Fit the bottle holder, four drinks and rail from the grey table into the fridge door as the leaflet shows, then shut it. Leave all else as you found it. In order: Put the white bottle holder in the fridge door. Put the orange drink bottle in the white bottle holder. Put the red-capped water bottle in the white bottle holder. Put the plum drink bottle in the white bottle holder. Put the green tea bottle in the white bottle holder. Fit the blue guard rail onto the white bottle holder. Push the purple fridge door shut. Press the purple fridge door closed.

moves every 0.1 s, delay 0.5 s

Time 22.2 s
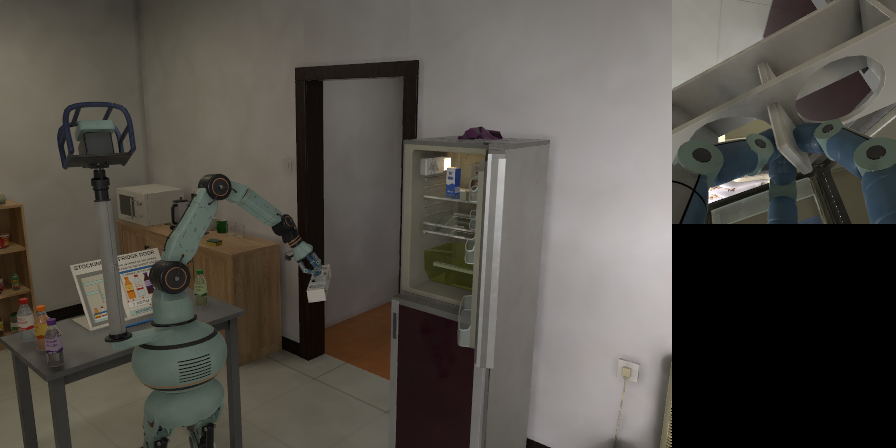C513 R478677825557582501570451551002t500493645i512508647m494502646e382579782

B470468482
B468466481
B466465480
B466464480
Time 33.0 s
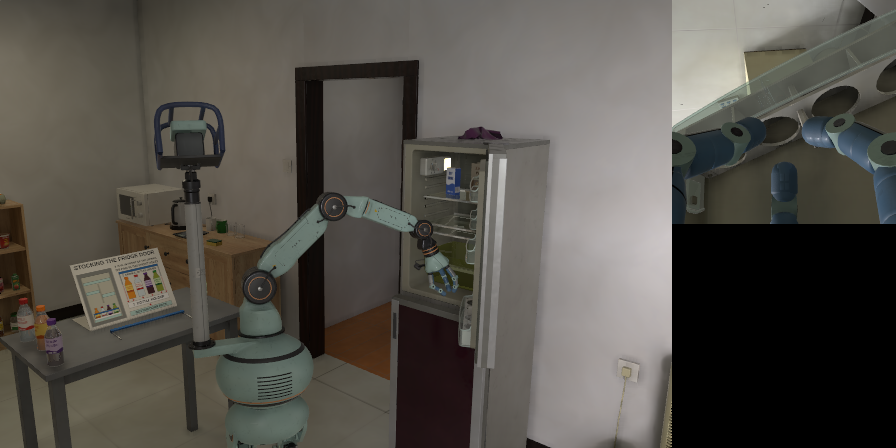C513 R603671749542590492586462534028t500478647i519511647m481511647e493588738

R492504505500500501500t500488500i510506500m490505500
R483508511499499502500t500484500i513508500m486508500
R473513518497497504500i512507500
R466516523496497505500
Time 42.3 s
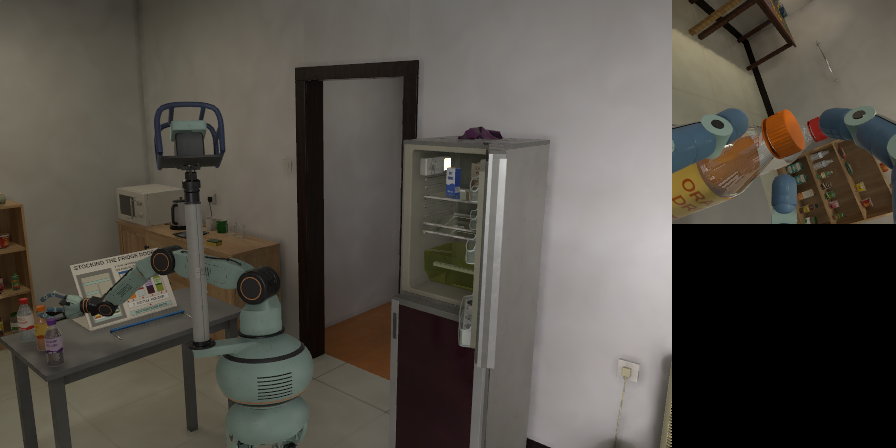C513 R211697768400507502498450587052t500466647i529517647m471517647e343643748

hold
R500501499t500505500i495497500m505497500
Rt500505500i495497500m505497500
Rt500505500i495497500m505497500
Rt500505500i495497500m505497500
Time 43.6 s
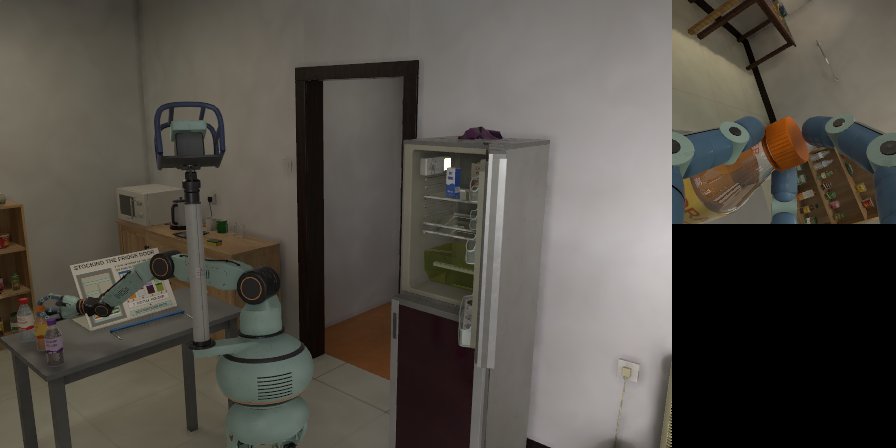C513 R209697768400507502498450587028t500477647i518510647m481512648e342646748

Rt500517493i482490488m521488488
hold
Rm520487488
R500496500t500515493i482489488m521487488
R500491500t500516493
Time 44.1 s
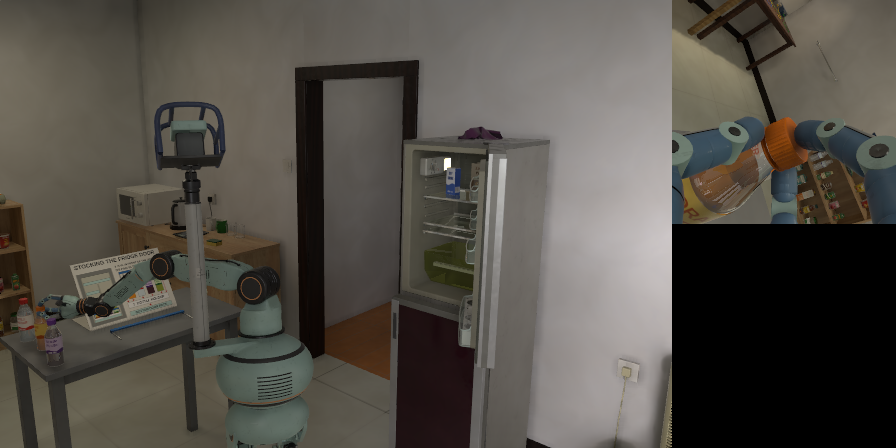C513 R209697768400507502498450587024t500478646i514508647m481511647e342646748

R500485500t500517492i481489487m523486486
R500484500t500520490i479488485m526486484
R500486500t500521489i477487484m527485483
R500489500
R500493500i478487484
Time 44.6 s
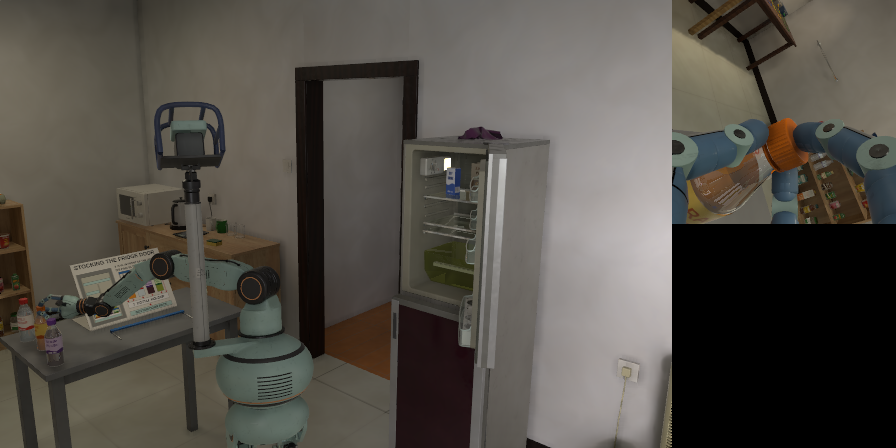C513 R209697768400507502498450587021t500480646i513507646m482511646e342645748

hold
hold
hold
R504489502500501501500
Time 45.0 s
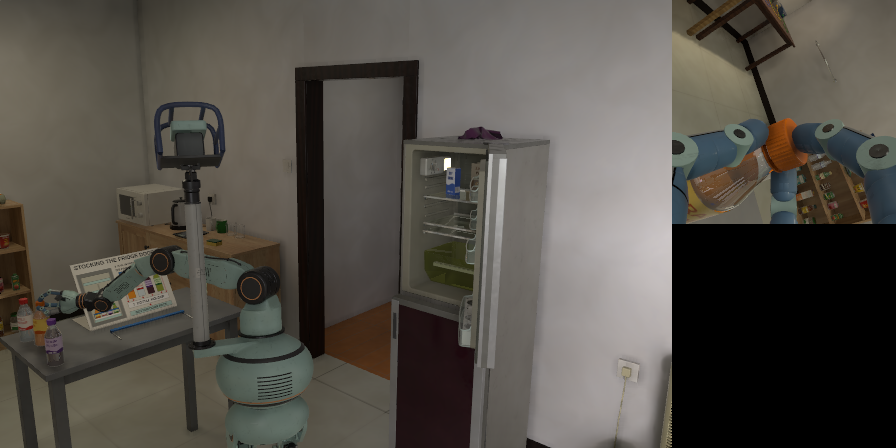C513 R209691768400507502498450587021t500480646i512507645m482510646e343641748

R510481506500503500500
R524480514500507500500i478487485m528486482
R538488521500511499500
R549493527500514498500
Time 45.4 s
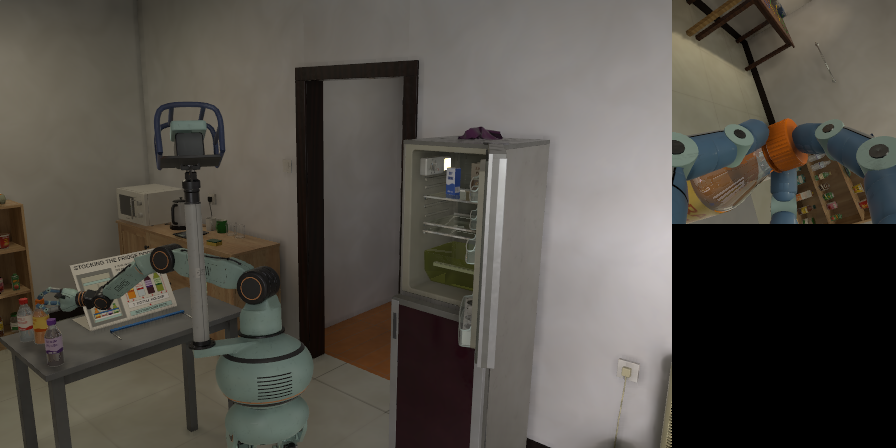C513 R208690768400507502498450587021t500480646i512507645m482510646e343640748

R557495531500516498500
R561497533500517498500
R563498534500518498500
R564499534500518498500
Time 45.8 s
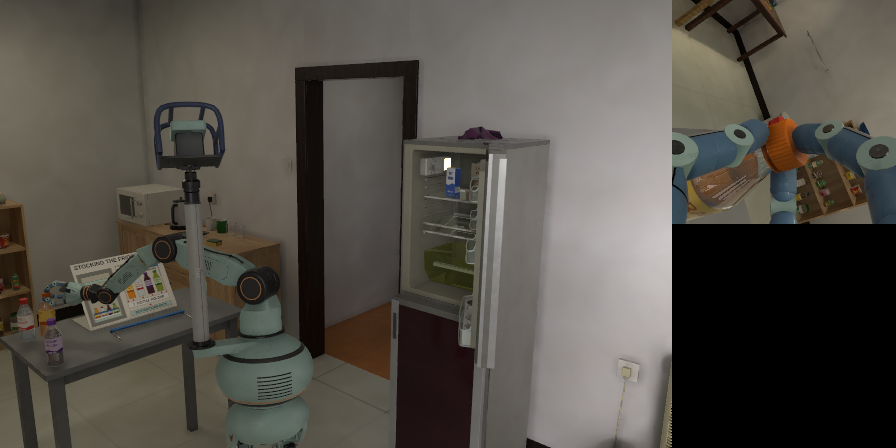C513 R216683772401507509505450587021t500480646i512507645m482510646e346630748

R564499533499518499500
R565500532499518499500
R564499530500518499500
R565498529500519500500
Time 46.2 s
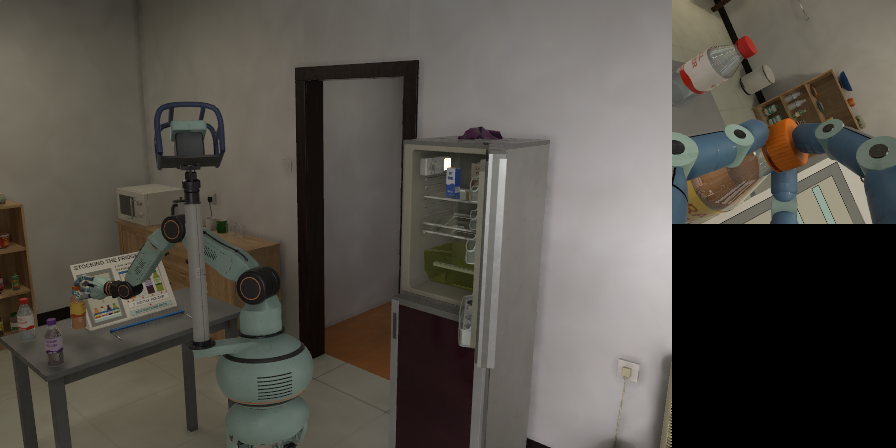C513 R237682785405510529520450584021t500480646i512507645m482511646e354612751

R567498529500520500500
R568498527500520500500
R567497524500519500500
R568497524500520500500
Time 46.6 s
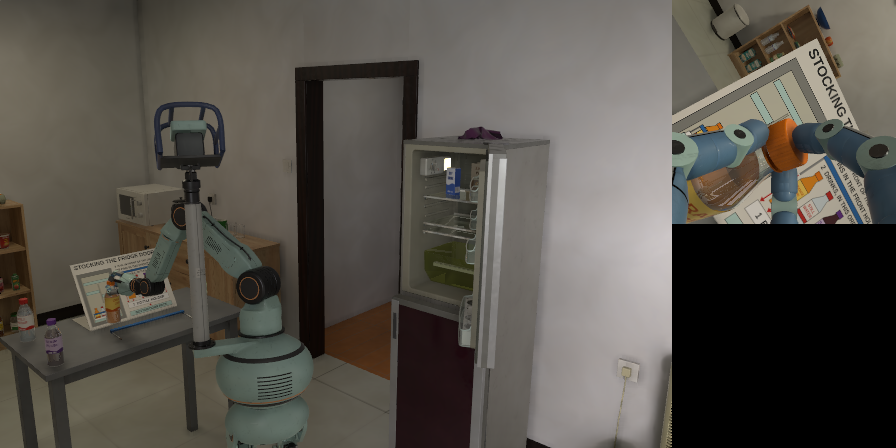C513 R269682802417512555542450576021t500480646i512507645m482511646e363601754

R567497522500520500500t500521489i478488486
R567497520500520500500
R569497519500521500500
R570496518500521500500
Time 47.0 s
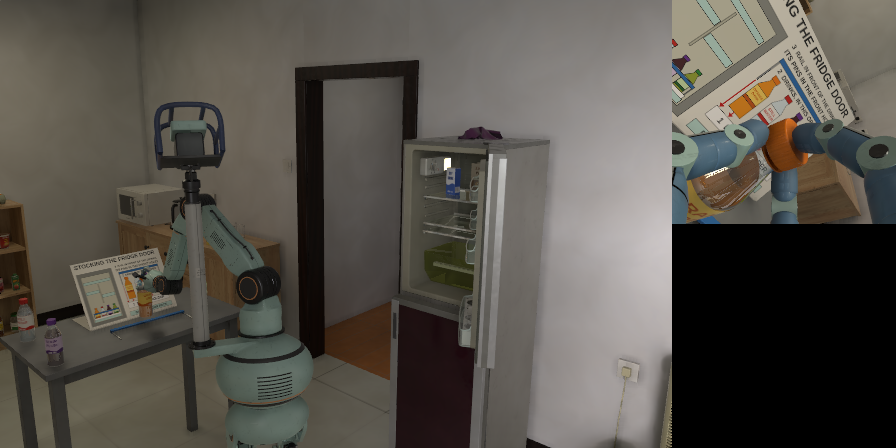C513 R298681814435513575561450561021t500480646i512507645m482511646e371594756

R570496516500521500500
R569496514500521500500
R568495513501521499500
R571494512501522499500
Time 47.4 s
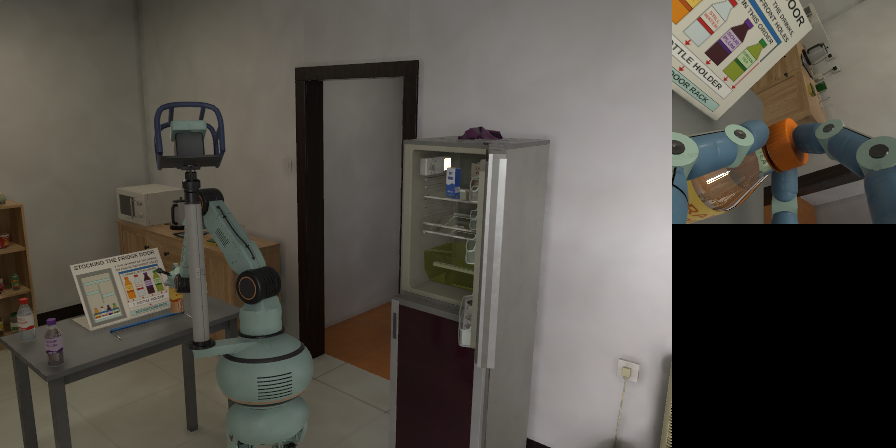C513 R327679824459513590576450542021t500481646i512508645m482511646e378589758

R570496509500522500500
R570496507500522501500
R571495506501522500500
R572494504501523500500
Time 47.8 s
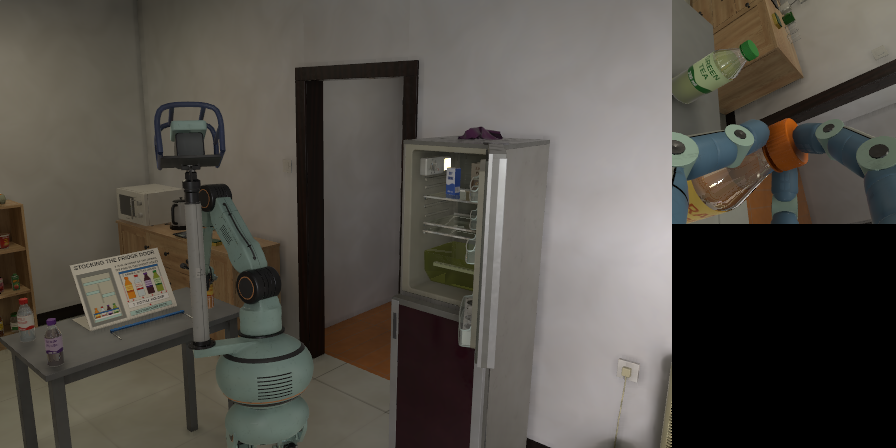C513 R355678831483514598584450521021t500481646i512508646m482511646e385585760

R570494502501523500500
R571495500501523500500i479488486m528487483
R570496498500523500500
R571495496500524500500
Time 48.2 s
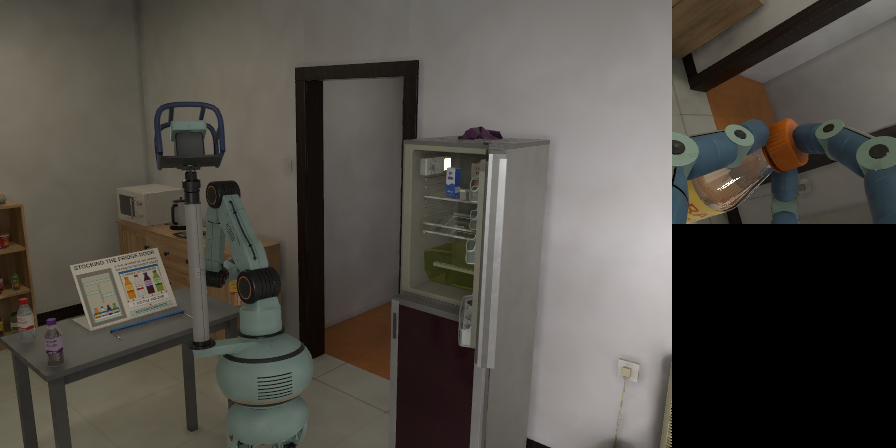C513 R390676836518513597586450491021t500481646i512508646m482511646e393583763

R570492494501524499500
R570492492501524499500
R571493491500524500500
R570493489500524500500
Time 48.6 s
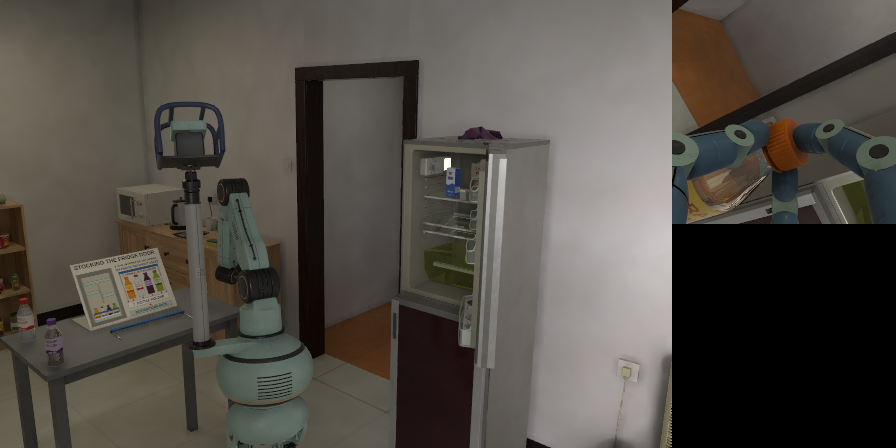C513 R418673837545512588580450466021t500481646i512508646m482511646e402581767

R569492486500524500500
R569491485500523500500
R568490484500522500500
R568488481501522499500
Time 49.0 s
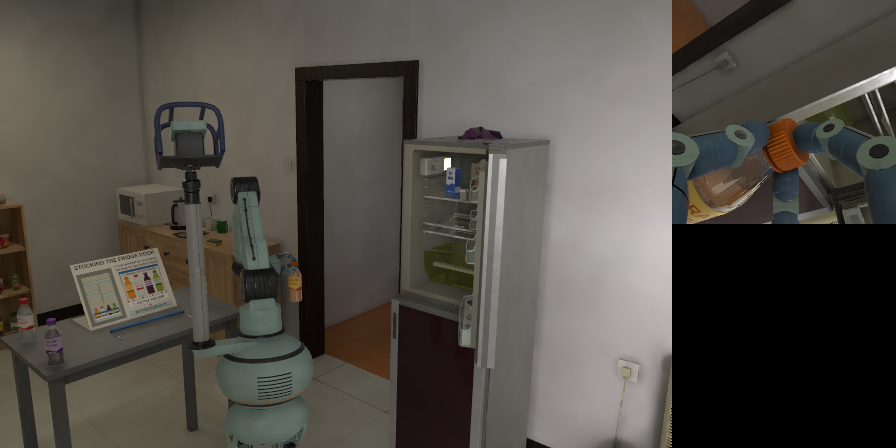C513 R449671834573512568563450441021t500481646i513508646m483511646e412580769

R568487480501521499500
R567487479500520500500
R567487478500519500500
R567485476500518499500
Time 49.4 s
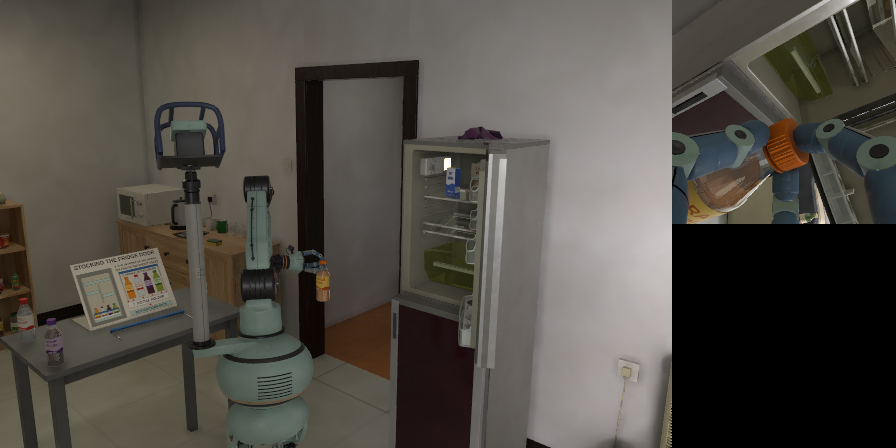C513 R484667828593512535536449422020t500481646i513508646m483511646e424579771

R566485474500517499500
R565486474500515500500t500521488i478489486
R566486475500513500500
R567486474501512500500
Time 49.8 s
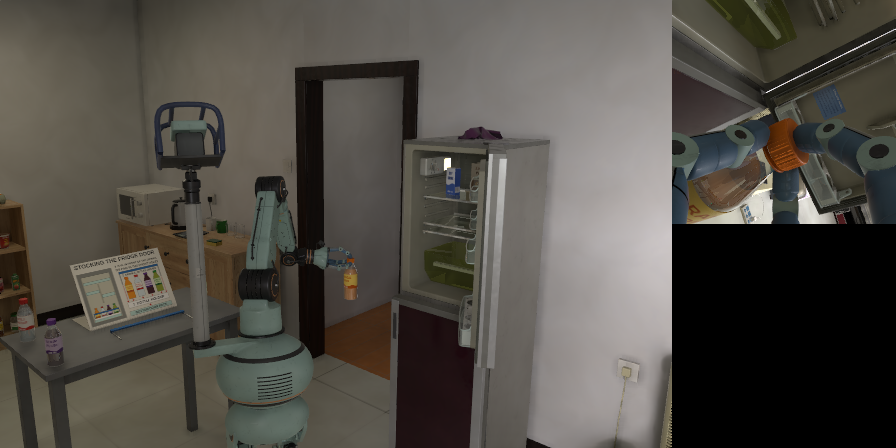C513 R514661818599512505511449414020t500481646i513508646m483511646e436579772

R567486473501511499500
R567485471500510499500
R566487471500509500500
R564488471500507500500
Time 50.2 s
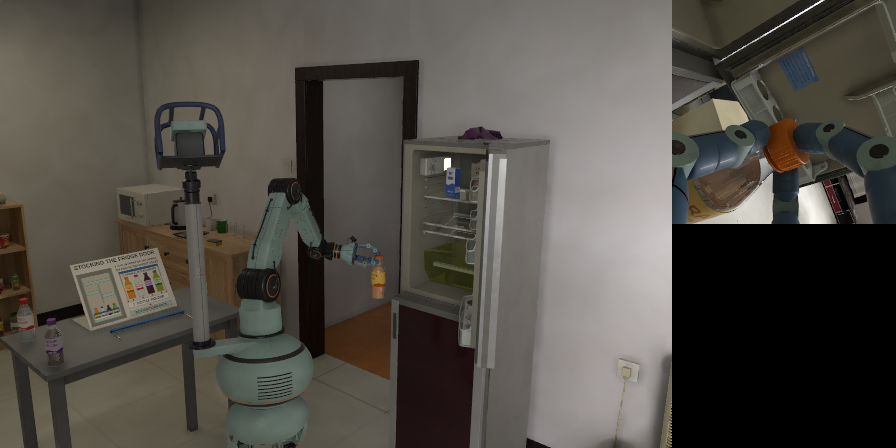C513 R542655807597512481490449415020t500481645i513508646m483512646e449581771

R563489472500505500500
R554490476500503500500
R545491479500502499500
R532493484500501499500
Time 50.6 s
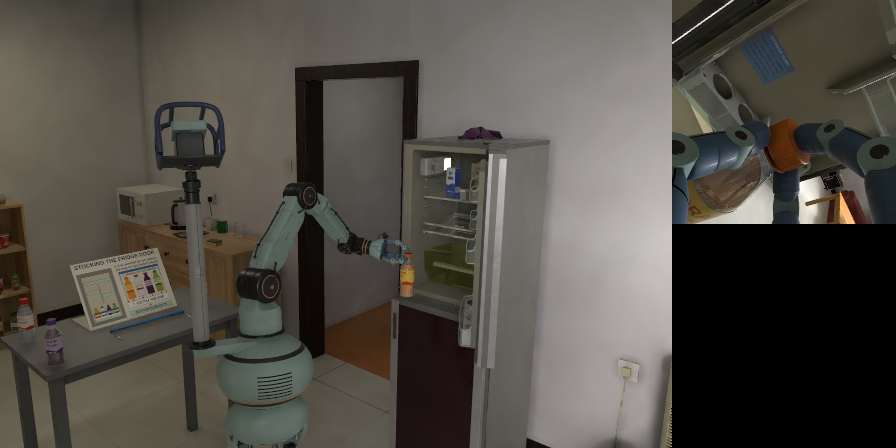C513 R571650795593512465475450417020t500482645i513508646m483512646e464585770

R523495489
R512498494500500500500
hold
R500499500
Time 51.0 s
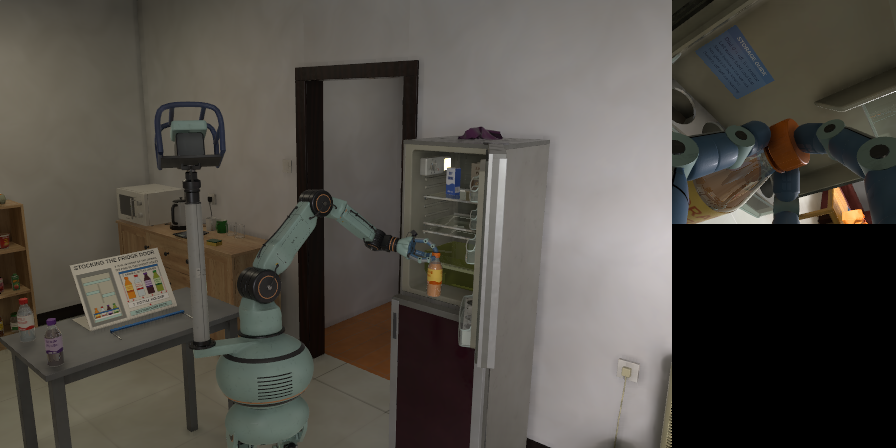C513 R594646784590513458469449419020t500482645i513508646m483512646e478592767

hold
R502499499500500499500
R510501500500500497500
R519504501500500496500
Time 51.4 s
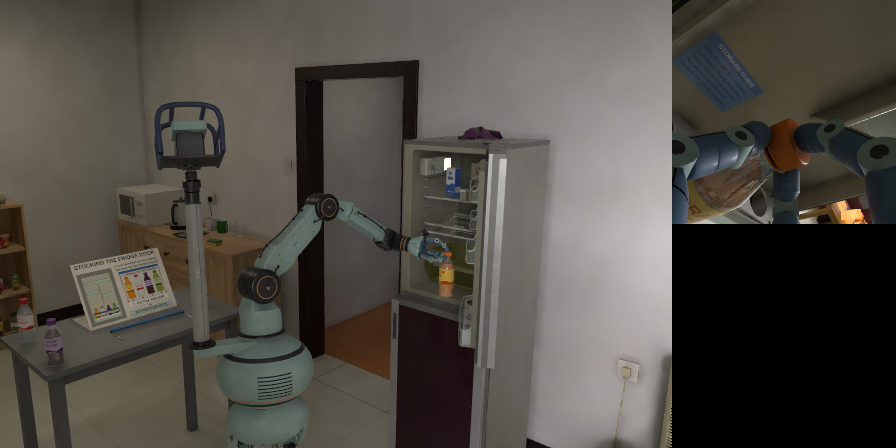C513 R604644779589513456468450420020t500482645i513508646m483512646e484595765

R526506500500500496500
R530506498500500496500
R530503497500499496500
R528502496
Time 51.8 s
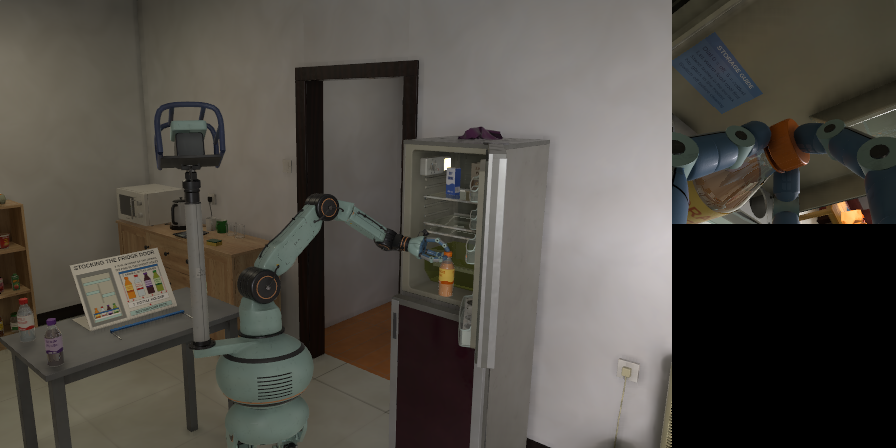C513 R605644779589512456467450420020t500482645i513508646m483512646e484595765

R526501494
R525501493
R520504494501500501500
R513506496501500502500
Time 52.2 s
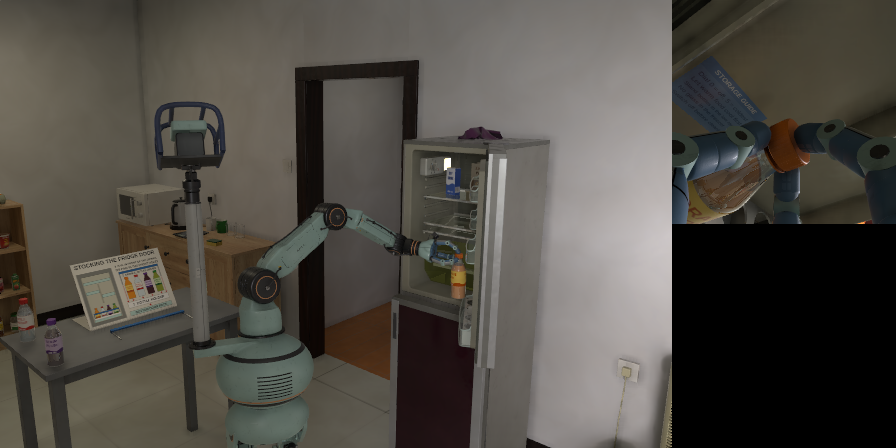C513 R617646779589507456464452420020t500482645i513508646m483512646e492604766

R507503498
hold
Rt500520489i477489486m527485482
R499499500
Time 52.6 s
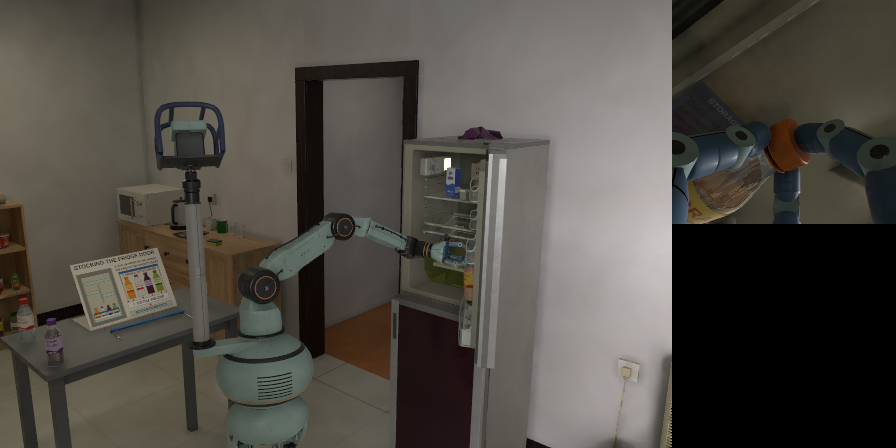C513 R628647777590506456464453420020t500482645i513508646m483512646e500613764

hold
R500502500
R500504500
R501504499
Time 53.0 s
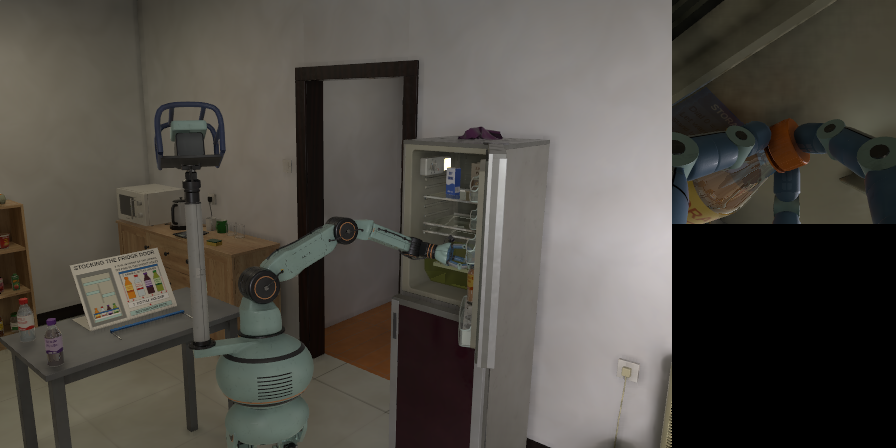C513 R631649776590508456465453419020t500482645i513508646m483512646e502617764

R501504499500500501500
R501504499
R501505500501500501500
R502505500
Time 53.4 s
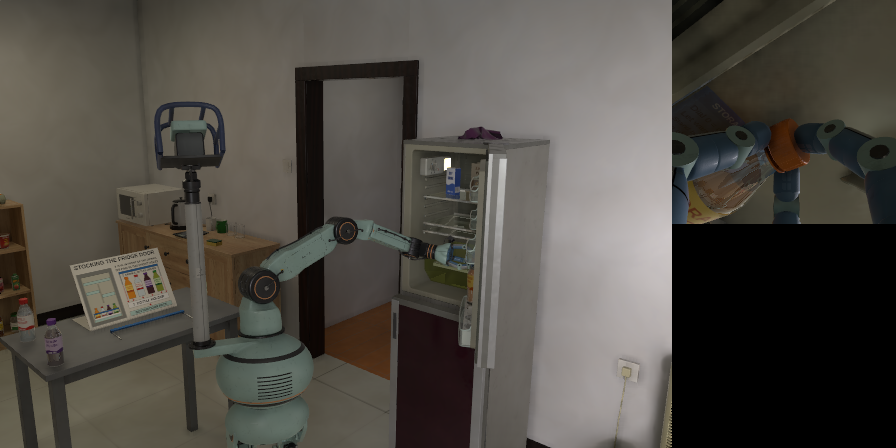C513 R631650776590508456465453419020t500482645i513509646m483512646e502617764

R502505501500499501500
R502504501
R501505499500500501500
R500505499
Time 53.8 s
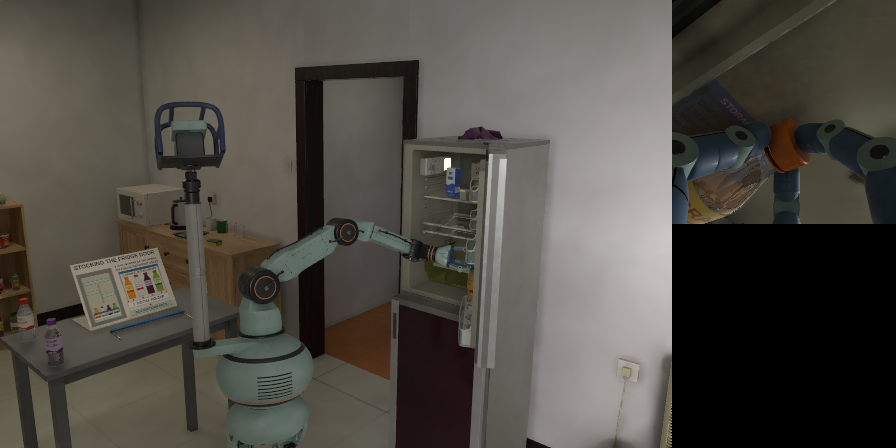C513 R632652776590509456465452419020t500482645i513509646m483512646e503618764

R499505500
R499505500
R500505500
R500504500
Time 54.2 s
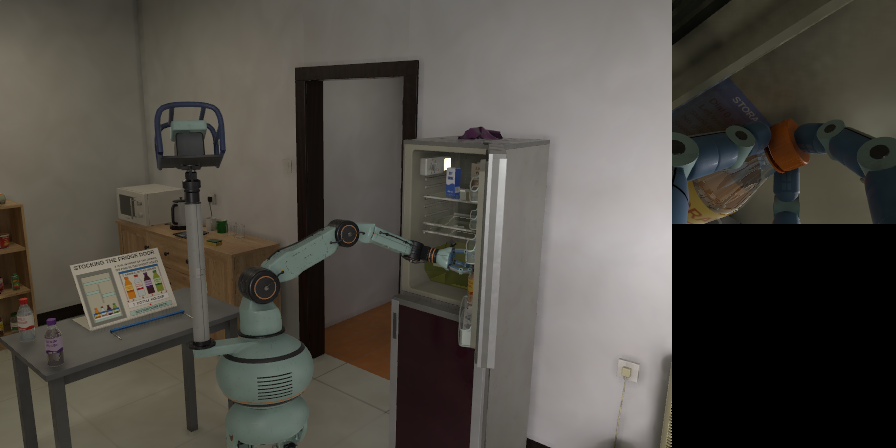C513 R633654776590511457467452419020t500482645i513509646m483512646e504620764

R500504500
R499505500
R499505500
R500506500
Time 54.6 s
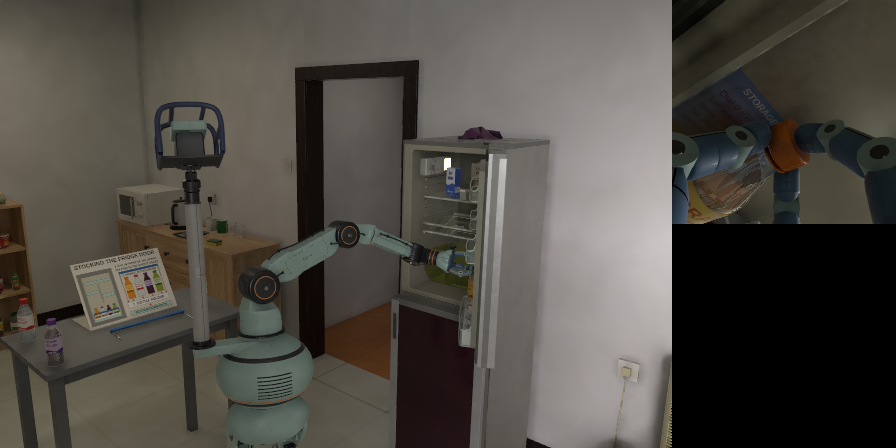C513 R633657776590511457467452419020t500482645i513509646m483512646e504621764

R500505500
R500505500
R500504500
R500505500
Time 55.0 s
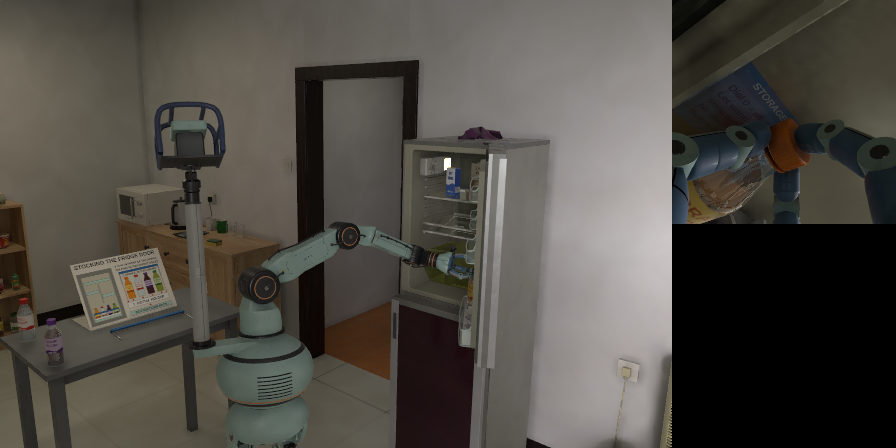C513 R633659776590511457467452419020t500482645i513509646m483512646e504622764

R499505500
R500499500
Rt501519490i477490486m527484482
Rt501519490i476489485
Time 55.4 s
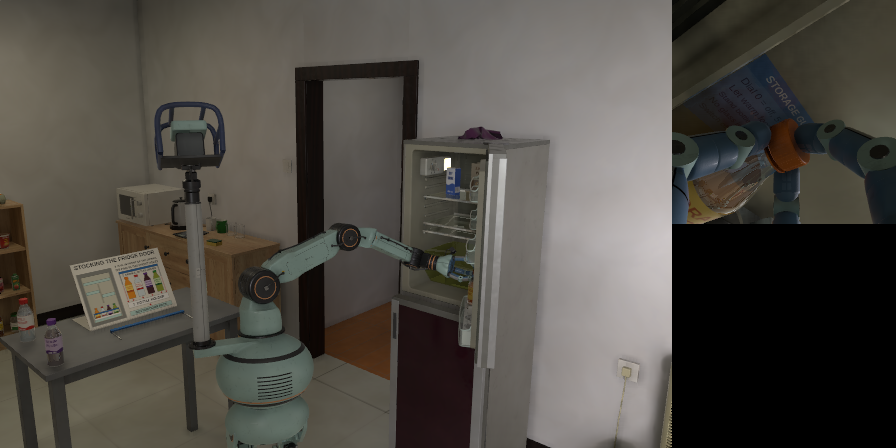C513 R633662776590511457467452419020t500482645i513509646m483512646e505623764

hold
hold
hold
Rt501513494i484493491m519489489
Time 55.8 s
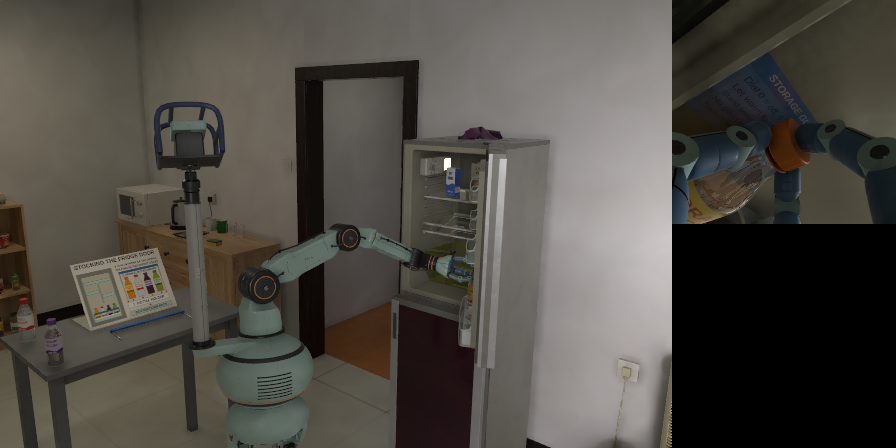C513 R633662776590511457467452419020t500482645i513509646m483512646e505624764

Rt500503499i496498498m505497498
R499500500t500498500i501501500m499501500
Rt500497500i503502500m497502500
R500500500t500493500i508504500m495503500
Rt500490501i512506500m493503500
Rt500490501i509504500m495501500
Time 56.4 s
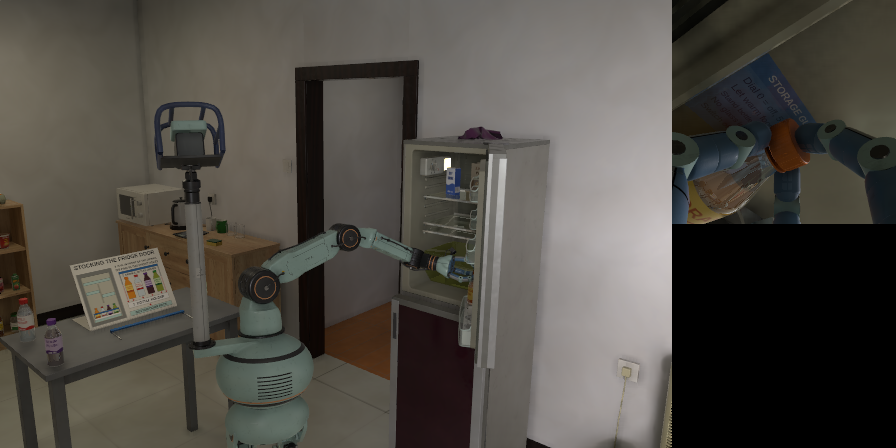C513 R633662776590511457467452419021t500482645i513509646m483512646e505624764

Rt500496501m497499500
R498500501t500500501
R492499504t500502500m500499500
R486497507
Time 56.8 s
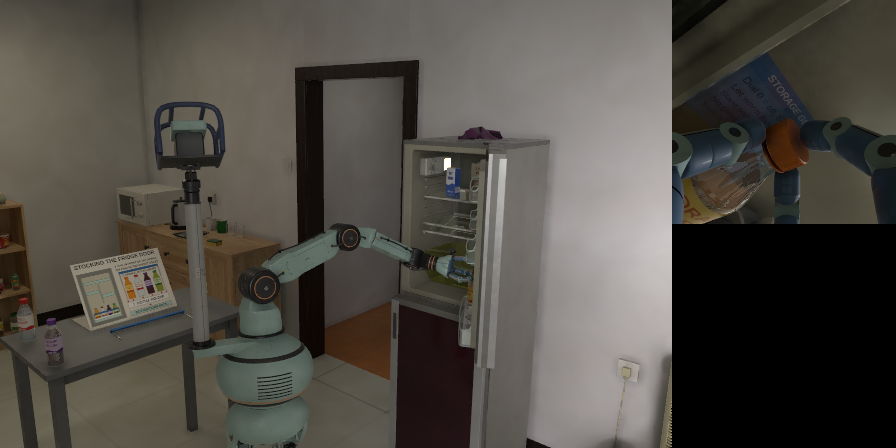C513 R633662776590511457467452419031t500476645i518512646m479515647e505624764

R479495510
R473493513
R469490516
R468488516
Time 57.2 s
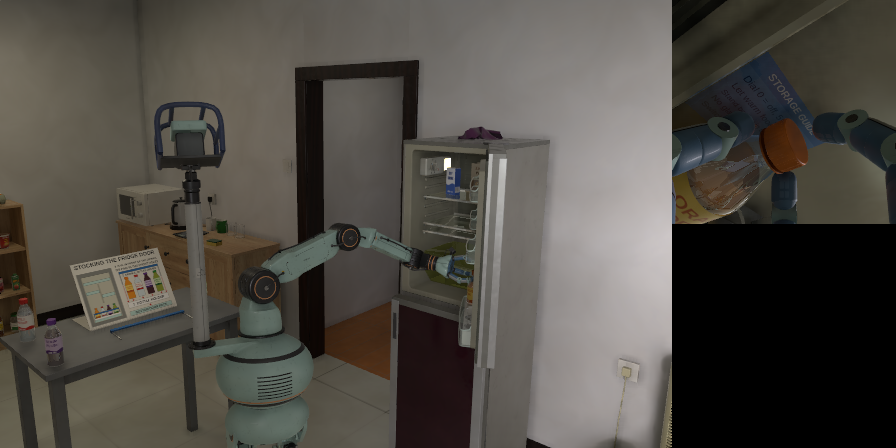C513 R632662776590511457467452419043t500470647i525515646m475515647e505623764

R471489514
R476491512
R483493509
R489495505
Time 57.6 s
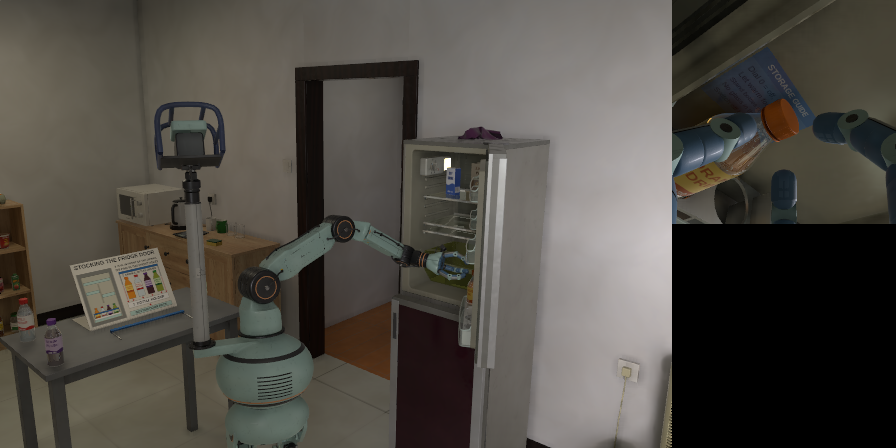C513 R622660781590511457467452419042t500472646i525515646m475514647e500616767

R495498502
hold
hold
hold
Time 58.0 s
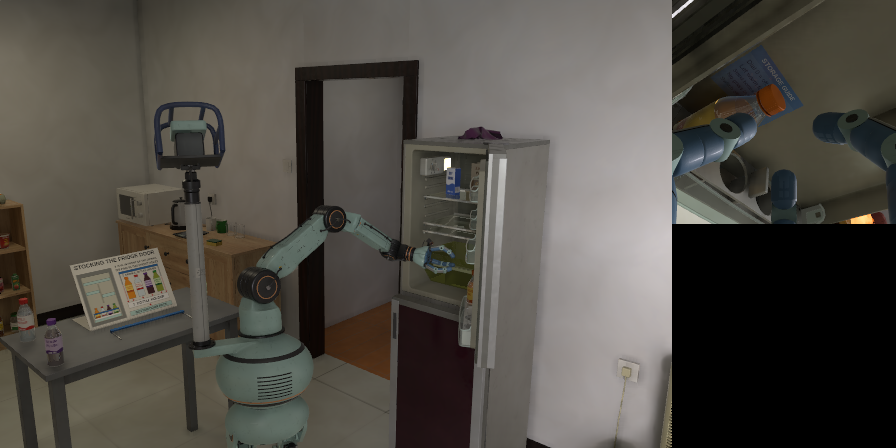C513 R610655787590511457467452419042t500472646i525515646m475514647e491607770

B500501502
B502504510
B506509523
B509515538
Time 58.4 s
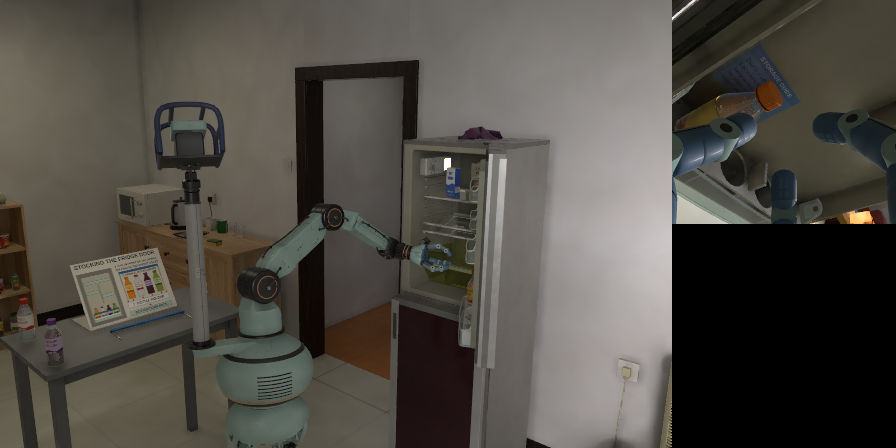C513 R608654787590511457467452419042t500472646i525515646m475514647e489605770

B512520551
B514524561
B515526567
B515528571
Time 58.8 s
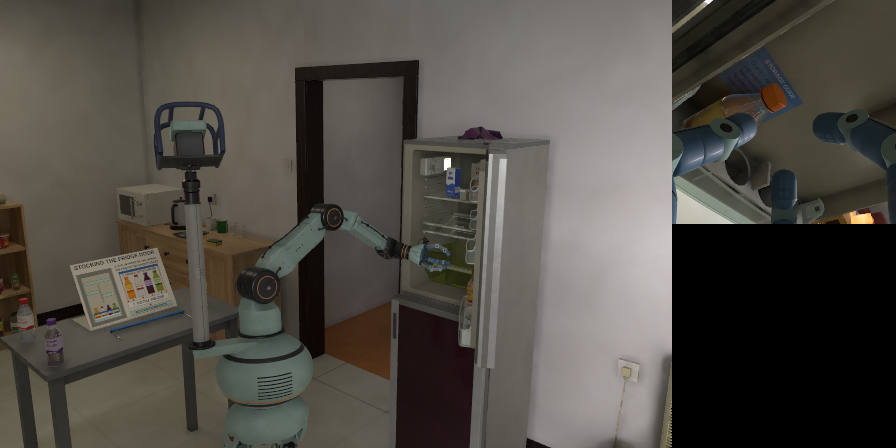C513 R606655791590511459468452418042t500472646i525515646m475514647e488606771

B515528571
B515528570
B514525563
B512521555
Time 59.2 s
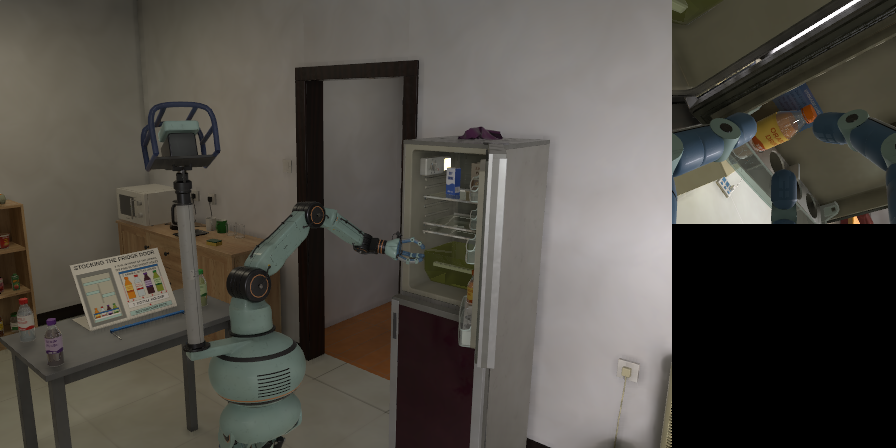C513 R581654821596511474482452414042t500472646i525515646m475514647e471606781

B510517544
B507512531
B504506517
R501500500
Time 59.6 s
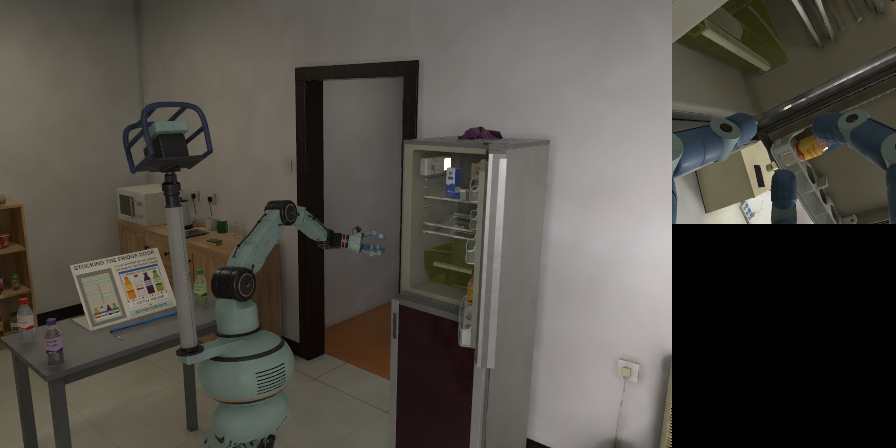C513 R542654853599511495501452412042t500472646i525515646m475514647e443606790

hold
hold
hold
hold
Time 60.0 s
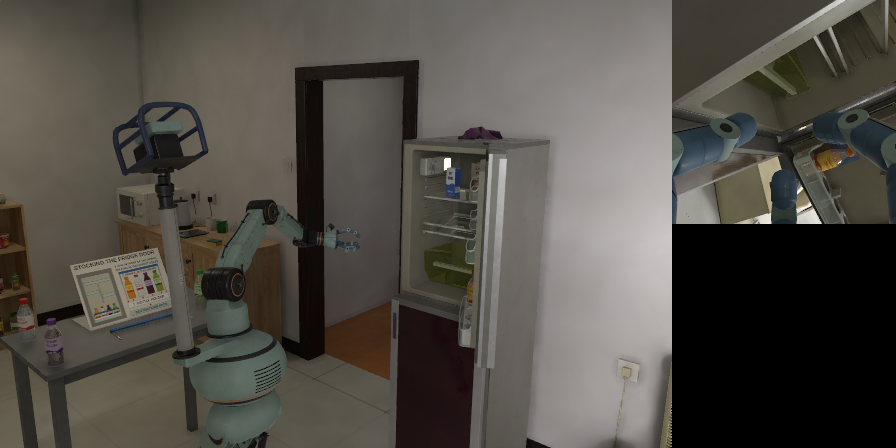C513 R518654867599511507511452413042t500472646i525515646m475514647e425606793

hold
hold
R490503501500499500500t500493500i505503500m495503500
R478505503499498499500t500491500i508504500m492504500
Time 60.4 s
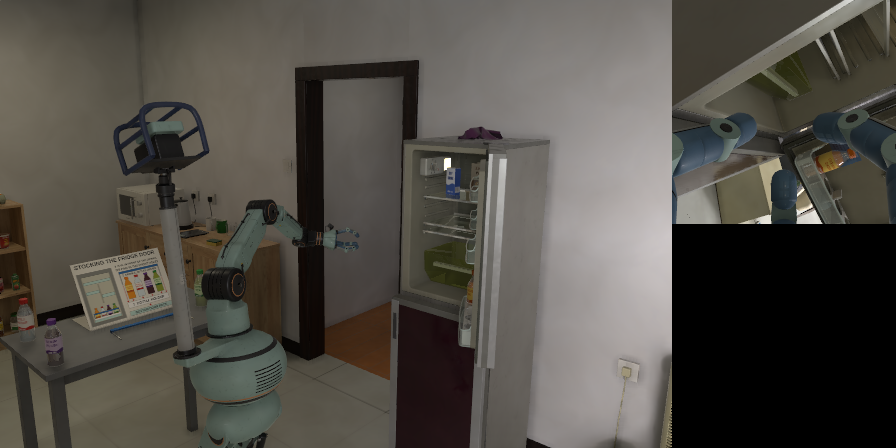C513 R518654867599511507512452413042t500472646i525515646m475514647e424606793

R467508505499497499500m493504500
R458511506499495498500i504502500
R448513507499494498500
R440514506499493498500
R437514504499491498500
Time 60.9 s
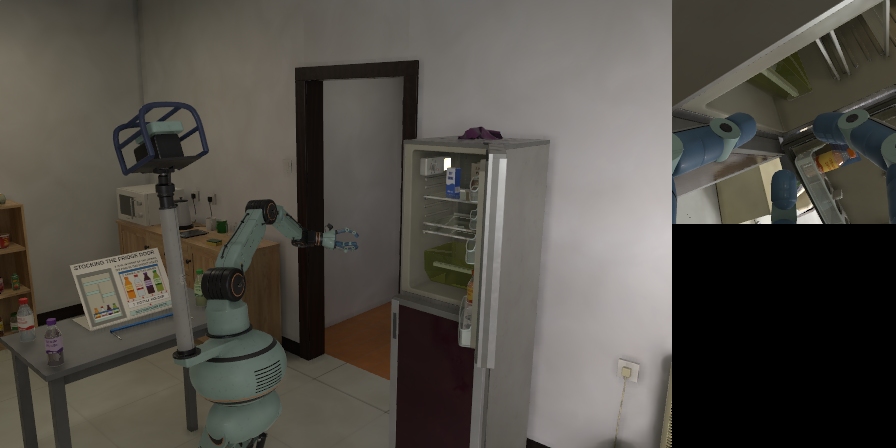C513 R517655867599511508512452413043t500470646i526515646m474515647e423605793

R435514503498490498500
R436513502498490497500
R436514502499489498500
R436514501499487498500
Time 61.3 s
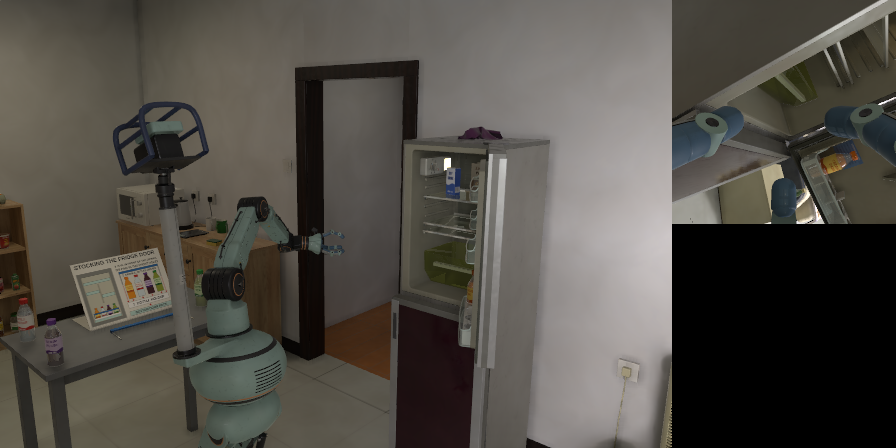C513 R498659870599509515517450415059t500463646i532519646m468519647e414602794

R436513499499487498500
R436514498499486499500
R436513497499485499500
R435512496499485499500
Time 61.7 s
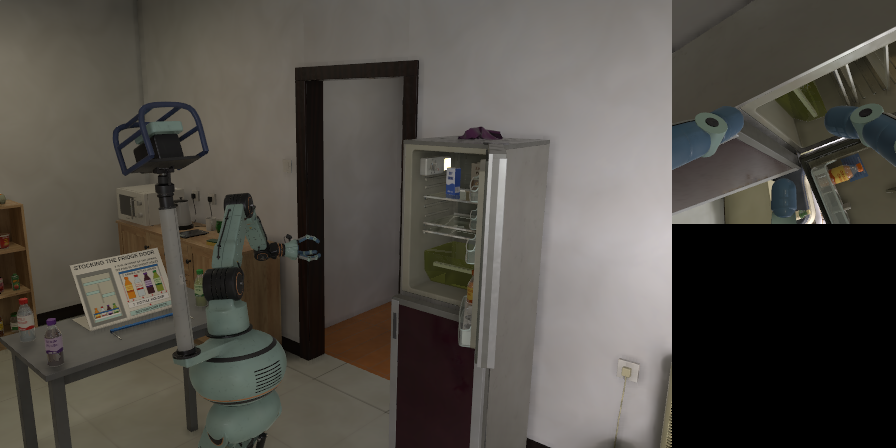C513 R470665871595505529528448419059t500463646i532519646m467519647e400599793

R436512495499484499500
R437512494499484500500
R437511493499483500500
R436510491499482500500
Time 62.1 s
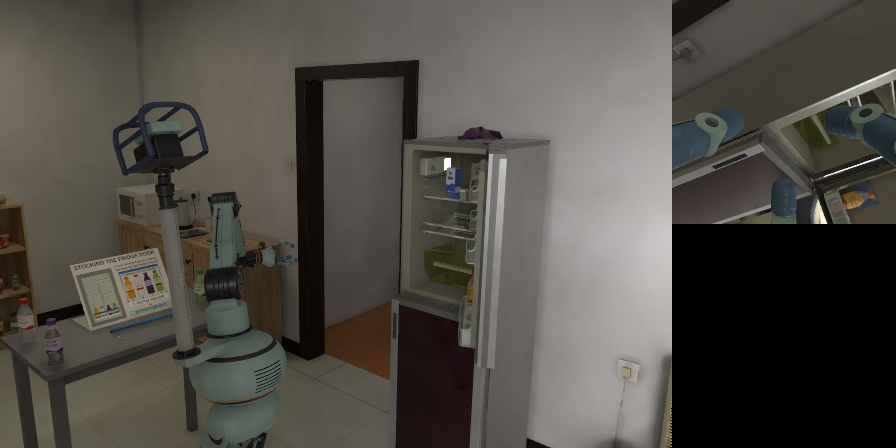C513 R445670871589504545540446426059t500463646i532519646m467519647e387598790

R437510490499482500500
R437509489499482500500
R437509488499482500500
R437508487499481500500
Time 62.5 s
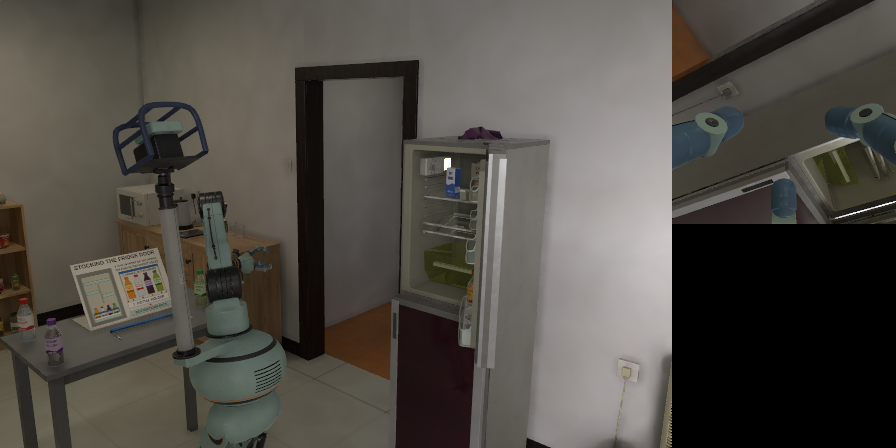C513 R413676869574503567557444440059t500463646i532519646m467519647e374597787

R438508486498481500500
R438508484498481501500
R438507483499481501500
R440507483499481501500
